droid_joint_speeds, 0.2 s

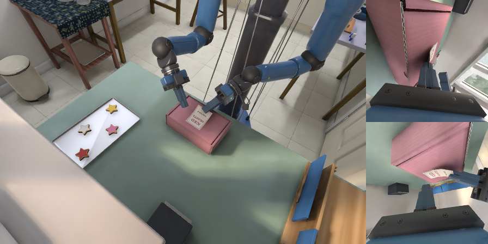R joints 4 -1 115 45 -90 -58, 489 -89 141, 35 68 -65, -89 45 0, 0. L joints -37 -21 118 -11 -36 -67, 433 -16 99, 77 -43 -47, 50 -6 87, 0. Torso joints 690. Base. Camera 915 133 722, -50 -26 -83, -52 85 5

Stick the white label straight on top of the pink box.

[-0.32, 0.01, -0.21, -0.12, 0.35, 0.07, 1.00, 0.00, 0.00, 0.00, 0.00, 0.00, 0.00, 1.00, 0.000, 0.000, 0.000, 0.00]
